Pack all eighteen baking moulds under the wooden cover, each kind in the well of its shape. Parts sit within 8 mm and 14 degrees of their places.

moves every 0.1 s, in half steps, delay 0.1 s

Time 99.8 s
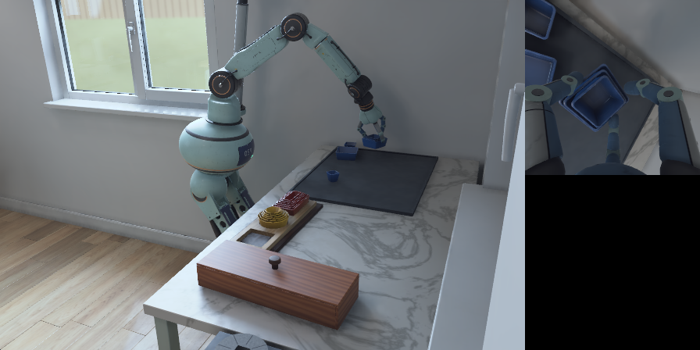C521 R615645734537588529589476461070t500447647i523513643m459526647e531529732

R398488530501436504500
R412502527501444502500t500514499i500500501m513483497
R429516521501454502500
R456526514501470504500
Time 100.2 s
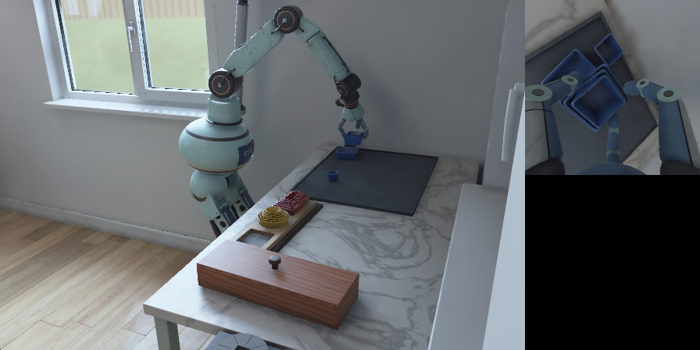C521 R594643741521588543597476503070t500447647i523513643m459526647e525522731

R481526505501486502500t500513499m512483497
R494516502501494502500i501501500m511484497
Rt500512499i502501500m510484497
R498498501t500511499m509484497
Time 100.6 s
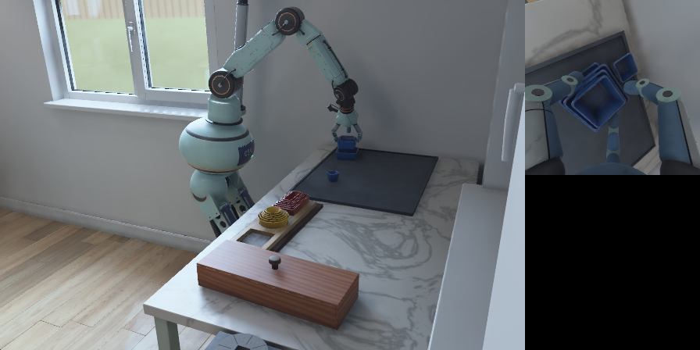C521 R588648743513588546596477516070t500447647i523514644m459526647e527524731

Rt500512499
R499502498t500514499i498499500m513483497
R502514495500506500500m515483497
R504526492500510500500
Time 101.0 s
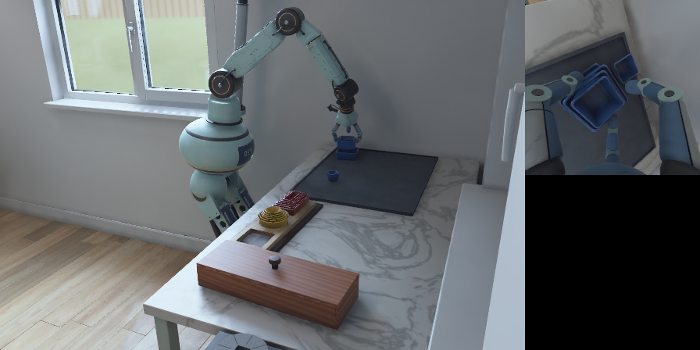C521 R588648743513588546596477517072t500447647i525514644m457525647e527524730

R502534493
R501534496m514483497
R501520497
R502504499t500513499i501501500m513484497
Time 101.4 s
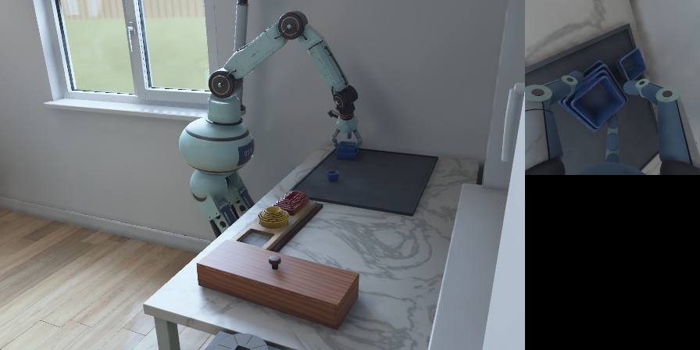C521 R588655742515588546597477512070t500447647i523513644m457525647e530528729

hold
Ri502501500m512485497
R500500500t500509499i501500500m510490498
R500496500t500503500i499500500m503496500
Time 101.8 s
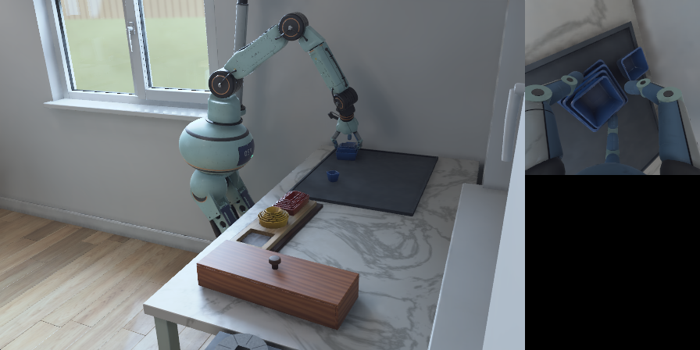C521 R588655742515588546597477512071t500447647i524514644m457525647e530529729

R500492500t500499500i500501500m499500500
Rt500497500i502501500m497501500
Rt500495500i505502500m496502500
Rt500489500i523513502m490505500
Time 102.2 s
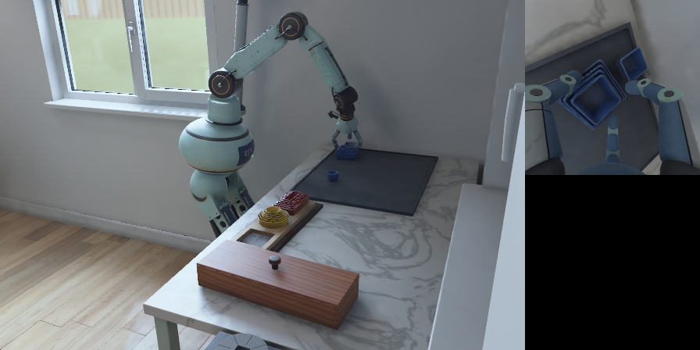C521 R588655742515588546597477512076t500444647i525515644m455527647e530528729

R500498500t500494500i525514503m493503500
R498490501t500500499
R498480501t500503500i510505500
R500476500
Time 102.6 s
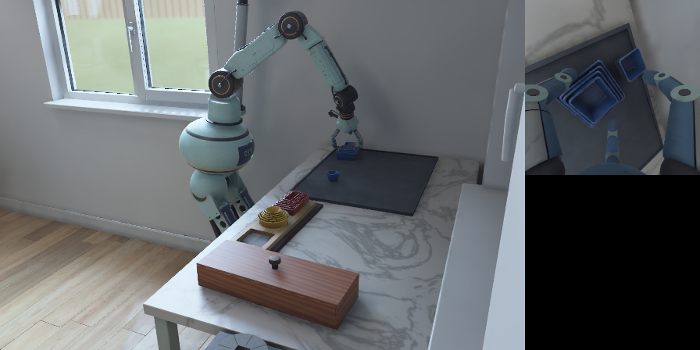C521 R588653742515588545597477512103t500439646i549528647m448530647e529528729

R500478500i502501500
R500488500i501501500
R500496500
hold
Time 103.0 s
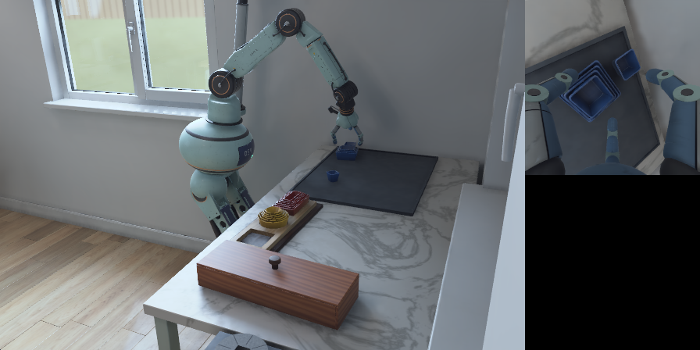C521 R588649742515588546597477512105t500439647i552530647m448530647e527525730

hold
R497494492497498499500t500512500i490494500m509495500
R493488481495492498500
R484488461490482495500t500510500i490495500m510494500
R476494440484474491500t500505500i490494500m510494500
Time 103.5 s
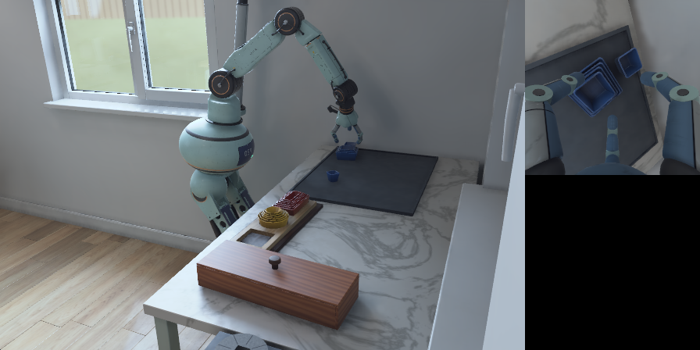C521 R587648739514589544596476517086t500450647i544525647m455526647e526524730

R470500422479464488500i490494500m510494500
R466504410477458489500t500509500i496497500m509495500
R465506404475456490500t500510500i496498500m505497500
R465508402474454492500t500505500
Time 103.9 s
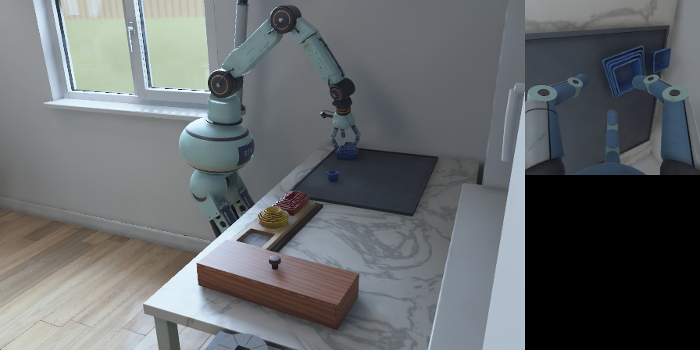C521 R580648721511594533584473546065t500458647i535520647m466520647e522522725

R464510407475454494500t500501499i497498499m503498499
R464510407475454496500t500502500i498499500m501500500
R464508405476454498500t500502500
R464508407478454497500
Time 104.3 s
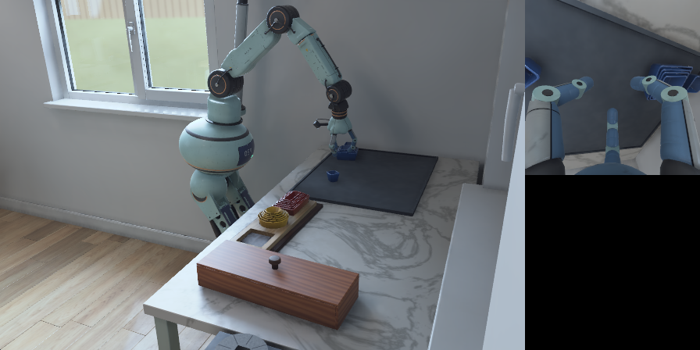C521 R572650700506598520562481576059t500462647i532518647m468519647e519522719

R465510404477452500500
R466512406477454502500
R470516417480460503500
R473518431484466504500
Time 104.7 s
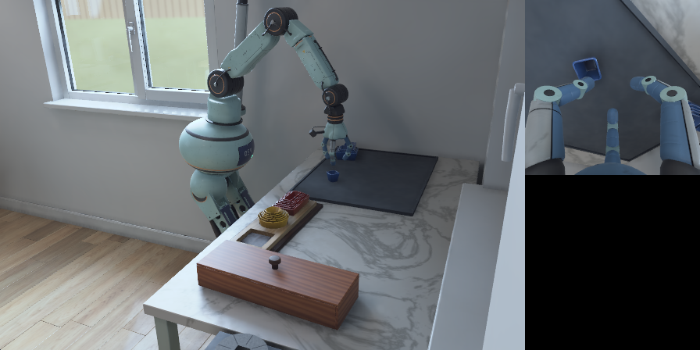C521 R564652680502600506532494595058t500463647i532518647m468519647e517523713

R484518455489476504500
R491516476492488503500
R497510491496496501500
hold
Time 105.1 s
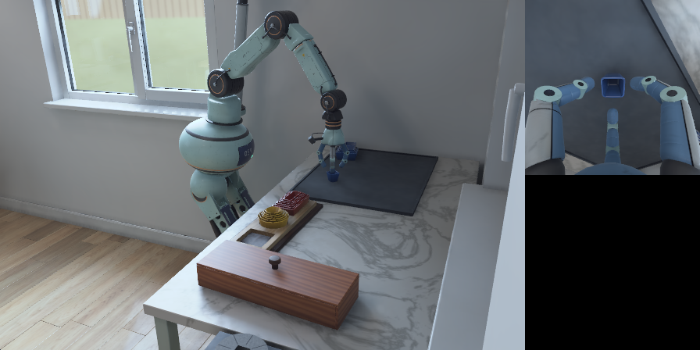C521 R560656671500600499517501599058t500463647i532518647m468519647e517526709

hold
hold
R504510505
R506520506
R504524505
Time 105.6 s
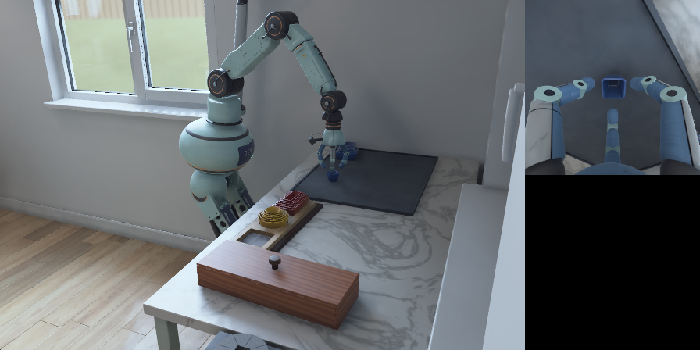C521 R560657672499600499517501599058t500463647i532518647m468519647e518527709

R501522502
R500514500
R500506500499500498500
hold
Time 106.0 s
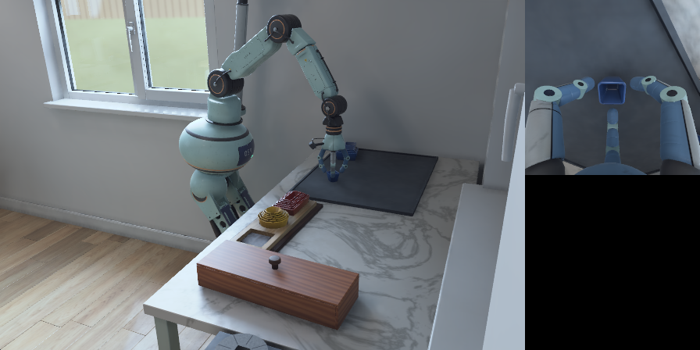C521 R561661672499600499517501599058t500463647i532518647m468519647e520529708

hold
R500502500t500506500i494497500m506496500
R499504498503500501500t500512500i489494500m511493500
R499504498t500512500i489494500m511493500
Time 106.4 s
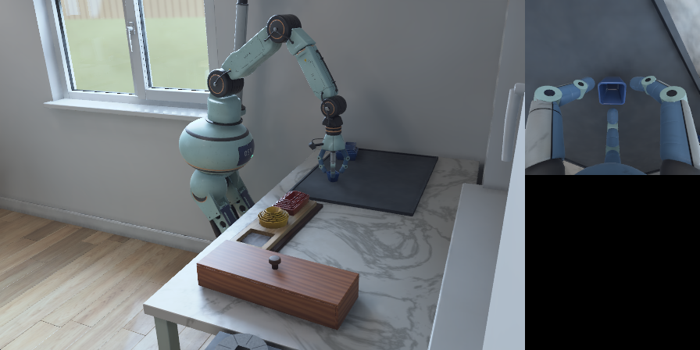C521 R561661672500600499517501599055t500464647i531518647m469518647e519529708

Rt500502500i497498499m503498499
Rt500504498i493494496m505497497
Rt500508496i488491494m509495495
Rt500507497i492493496m506497497
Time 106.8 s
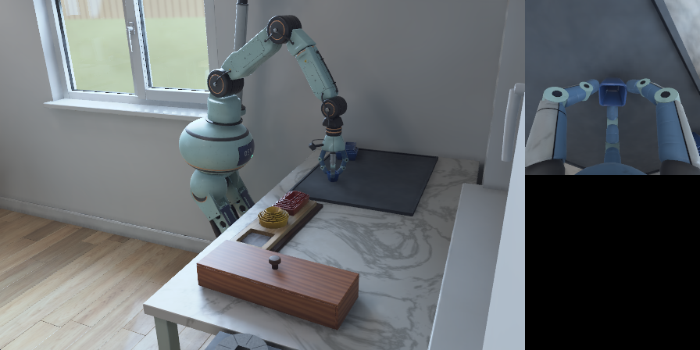C521 R561662672499600500517500599041t500470647i525516647m477513646e520530708

R500498500t500508497i491492496m507497497
R501488502500502500500t500509497i490491495m508497497
R503476509t500510496i488490494m509496496
R512462532500508500500
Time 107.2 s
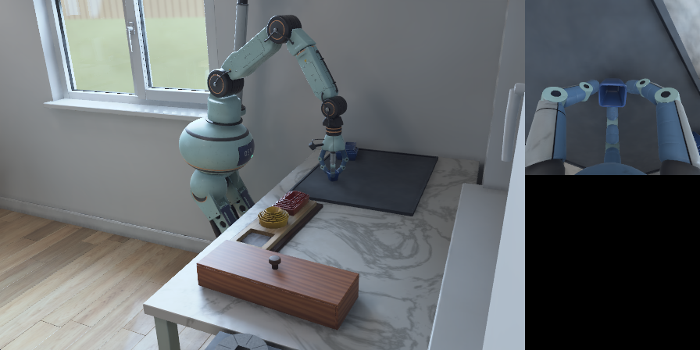C521 R561661672499600500518500598039t500471646i524515646m478512645e519529708

R521456558500514500500m508496497
R529460581500518500500
R535470596500522500500
R538476601500524500500
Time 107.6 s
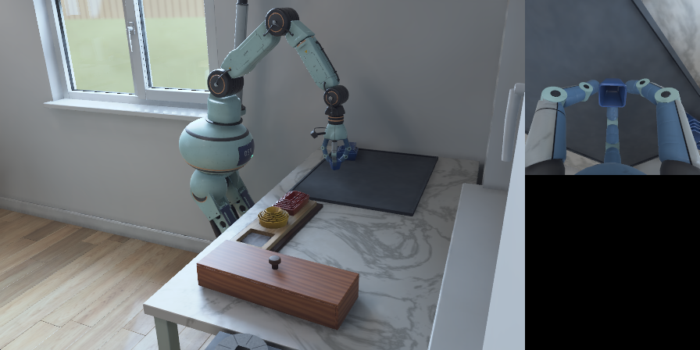C521 R565653683500600500526501596039t500471646i524515646m478512645e518523716

R539480603502524499500
R539482603502524499500
R537482604502526499500i489489495
R537482602502524499500
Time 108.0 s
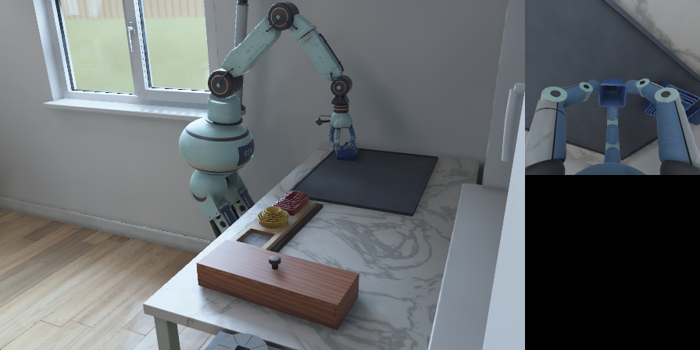C521 R574648706500600499543501590039t500471646i524515646m478512645e521519728

R538482601502524499500
R539482603502524499500
R540480605502526499500
R537482602502524499500
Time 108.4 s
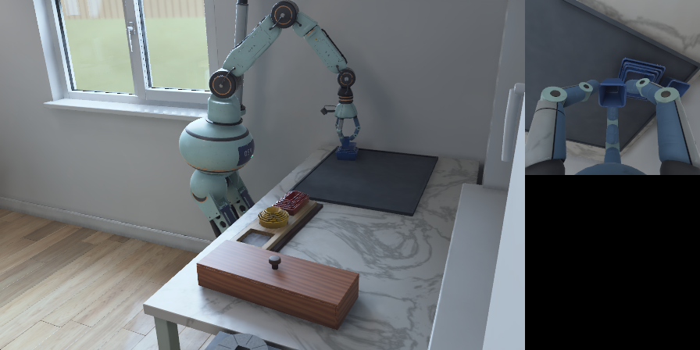C521 R583644728500600499559501580039t500471646i525514646m479512645e523518739

R538484601502524499500
R538492599502524499500
R535504592502522499500m507496498
R524524568502516499500
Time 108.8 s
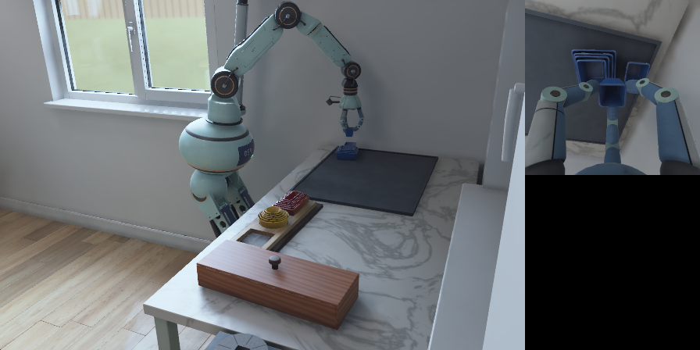C521 R592641750500600499573501568039t500471646i525514646m479512645e526519749

R515540541502510499500
R508540516
R501532504
R500516500
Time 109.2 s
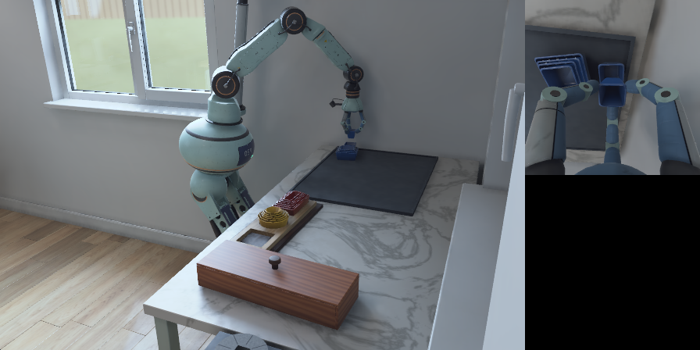C521 R596648760499600500579501561039t500471646i525514646m479512645e531525754

Ri489489494m506496497
hold
hold
R497516497501496504500
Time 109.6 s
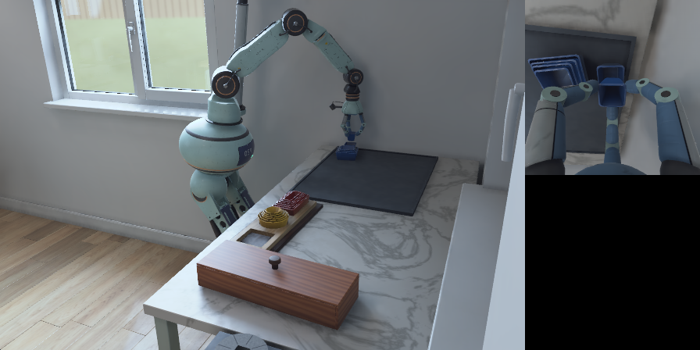C521 R596650760500600500579500562039t500471646i525514646m479512645e532526754

R493532498500494506500
R496540499499496504500
R498536501
R500522500t500511496i489488494m505497498
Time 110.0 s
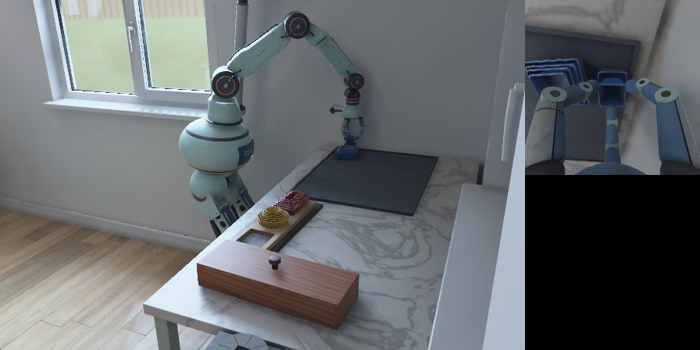C521 R594656760497600500577502564039t500471646i524514646m478512645e535530754

hold
hold
hold
R498498501t500505498i494494497m503498499
R498496501t500501500i499500500m501500500
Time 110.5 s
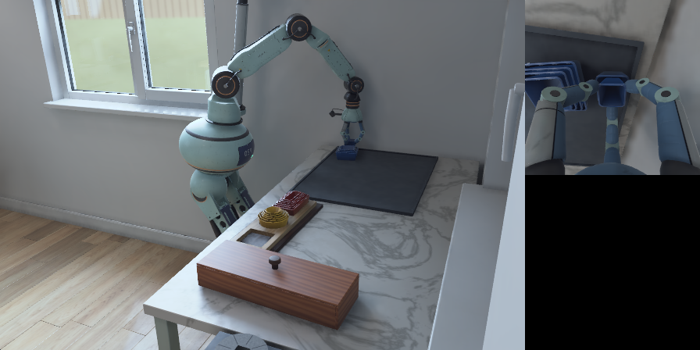C521 R594658760497600500577502564039t500471646i525514646m478512645e536532754

R499498498499502498500t500498500i502501500m498501500
R499504498500502494500t500496500i503502500m496502500
R498510501t500489500i509505500m488507500
R498512501499502498500t500489500i510506500m488507501
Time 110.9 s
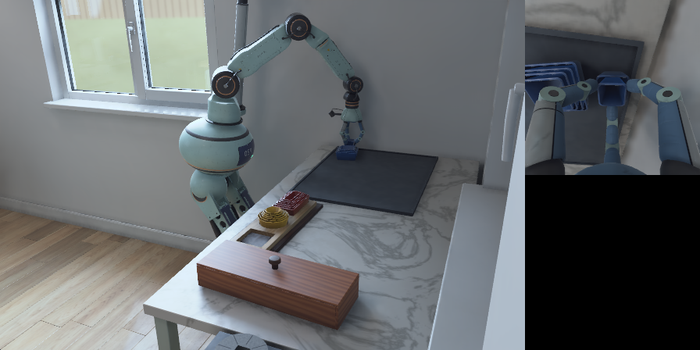C521 R594658760499600500578501563044t500468646i527515646m477513645e536531754

R500514500t500494500i507504500m491506501
R502512499
R500508500
Rm499501500
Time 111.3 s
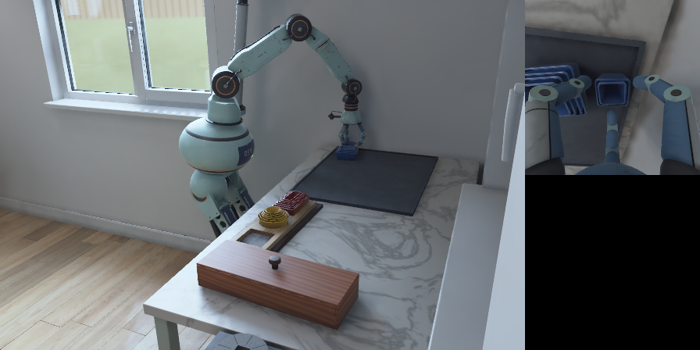C521 R594661760500600500578500562066t500458646i536521646m465520646e537532754

hold
hold
R502502499t500511500i490494500m510494500
R502504499500498500500
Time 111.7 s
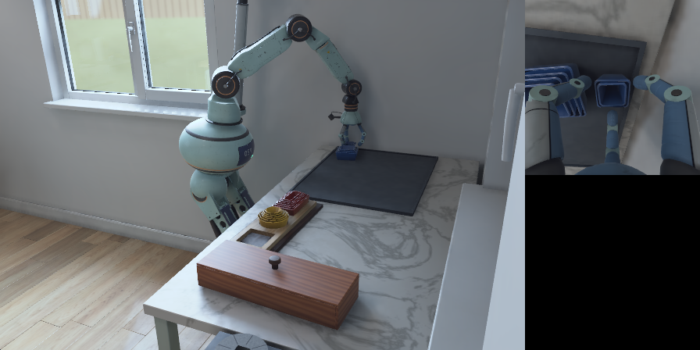C521 R594661760500600500578500562066t500459646i536520646m465521646e537532754

R500504500i493496500m506496500
Rt500501499i497497499m501499499
Rt500505497i492493496m506497497
Rt500509497i488491495m510495496
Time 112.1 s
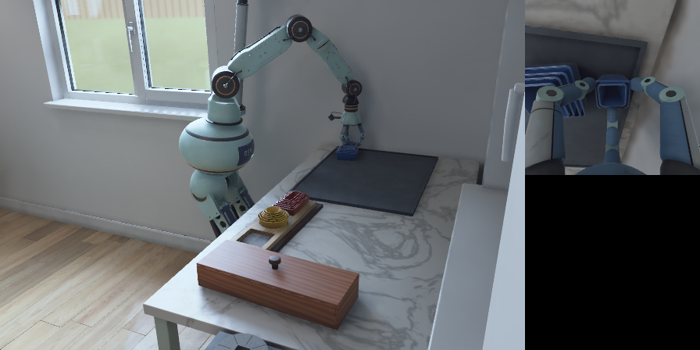C521 R594662760500600500578500563053t500465646i530519647m472516646e537533754

Rm509496497
R500498500m507496498
R500490500
R500476500i490491497
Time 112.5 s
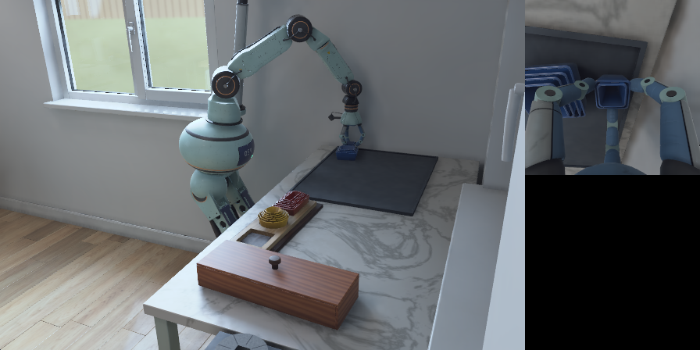C521 R594662760500600500578500563051t500465646i529518646m473515645e537533754

R500456500
R499438498
R495436487
R489444470500498500500
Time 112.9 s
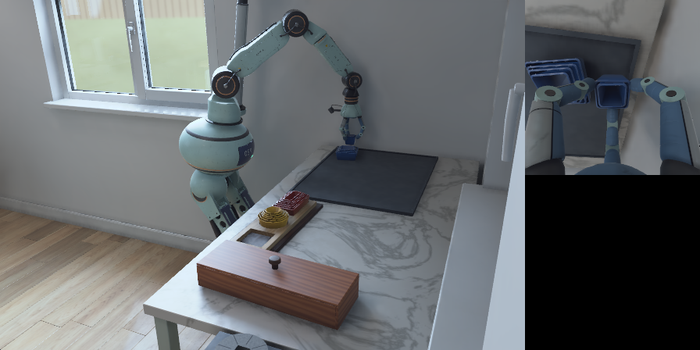C521 R594651759500600500578500563051t500465646i530518646m473515645e533527754

R482466443499496503500
R476484421499494503500i490490496m507497498
R475496420500494500500
R477504430500496500500
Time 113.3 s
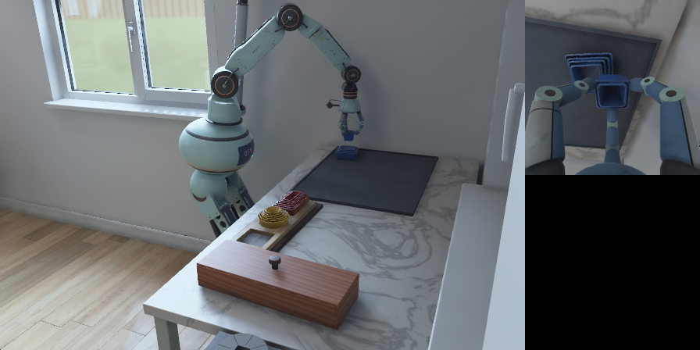C521 R590645746499600500575501566051t500465646i530518646m474515645e528521748

R485510452
R492512473498498501500
hold
R499502498
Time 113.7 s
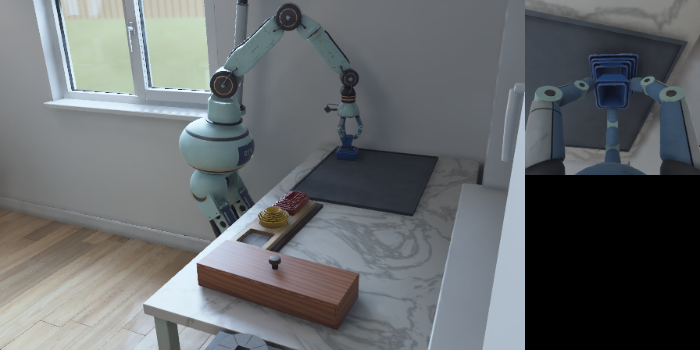C521 R587647737500600499574501567051t500465646i530517646m474515645e526520743

R500500500
hold
R500502500
R501516502501500502500i490489495m506497498
R503530501
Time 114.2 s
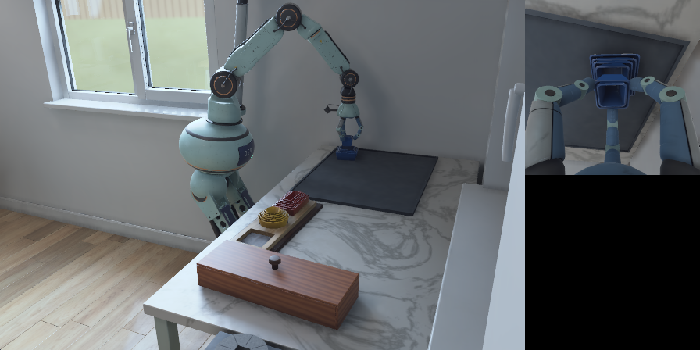C521 R587648737499600499574501567051t500465646i530517646m474515645e527521743

R503538501501500502500
R500534500
R500520500
R500506500
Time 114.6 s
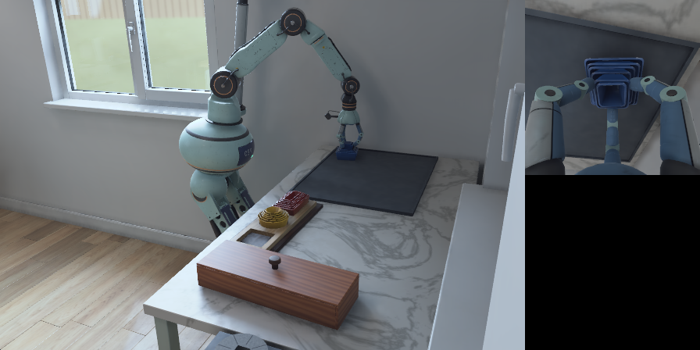C521 R587655737498600500574502567051t500465646i530517646m474515645e531525742

hold
hold
R500498500t500507498i493492498m504497499
R500496500t500502499i497497499m501499499
R499498503501498497500t500499500i501500500m499501500
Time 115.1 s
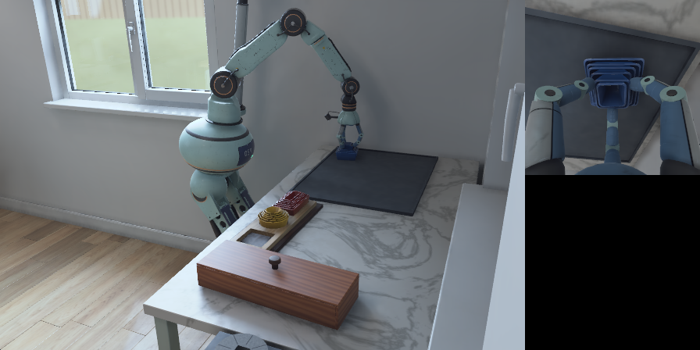C521 R587655737498600500574502567051t500464646i531517646m474515645e531526742

R498504505t500497500i503502500m497502500
R499516503501498497500t500495500i504502500m496503500
R500528500t500483500i515509500m483510501
R500530500t500472500i523514500m474515501
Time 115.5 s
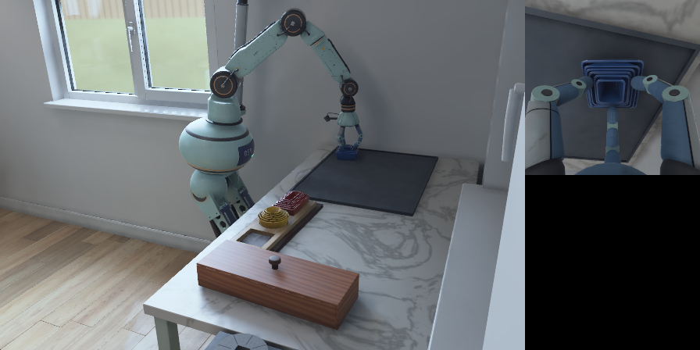C521 R587657738500600500573500568060t500460646i534519646m470517645e531526742

R498534501t500471499i525516500m476514501
R498528501t500485499i521511500
R500510500t500498500i508504500
Rt500503501i500500501
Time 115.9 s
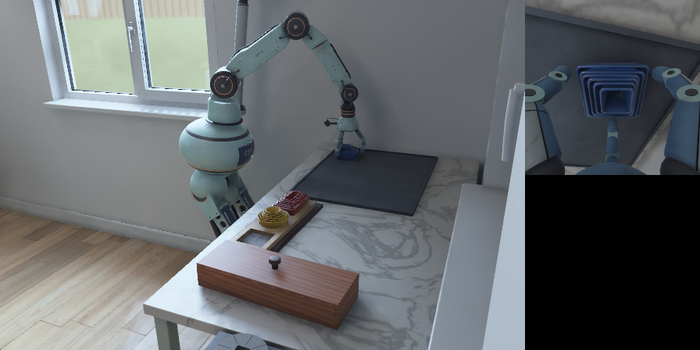C521 R586662738500600501573500568119t500431646i560535646m445532647e533529742

Ri497498501
Rt500512500i494497500m505497500
R500502500t500513500i490494500m510494500
Rt500509500i490494500m510494500
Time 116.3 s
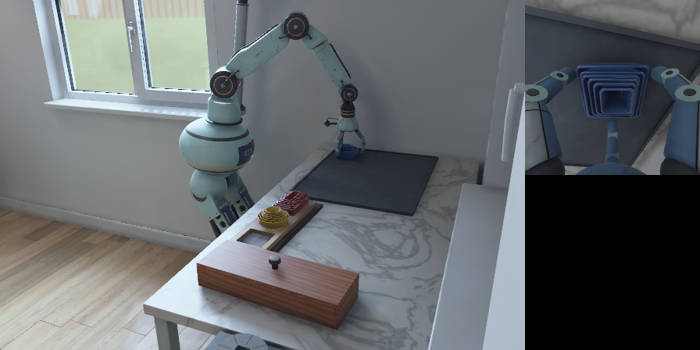C521 R586662738500600500573500568108t500440646i556532647m446531647e534529742

R500502500t500493500i490495500m504497500
Rt500493500i499500500
Rt500501501i494496501m506497500
Rt500510501i487492500m513493499
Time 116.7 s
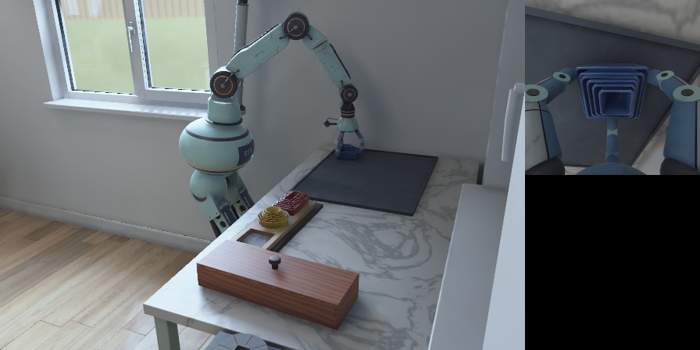C521 R586663738500600500573500568101t500437647i550530647m453527647e534529742

Rt500514500i482489499m517490498
hold
Ri483489499
R500496500
R500488500
R500474500m515493498
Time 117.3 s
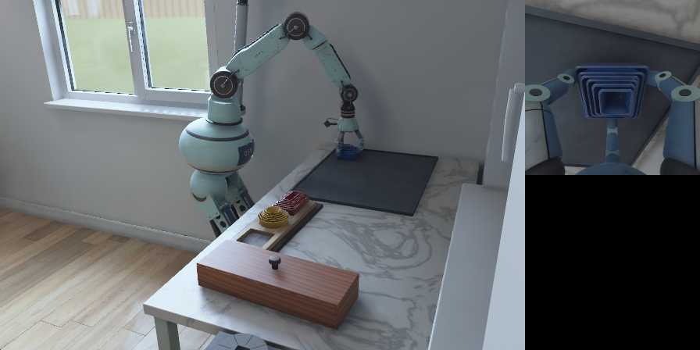C521 R586663738500600500573500568093t500441647i548529647m457524647e534529742

R500454500
R498440501
R498448501
R498466501498500501500
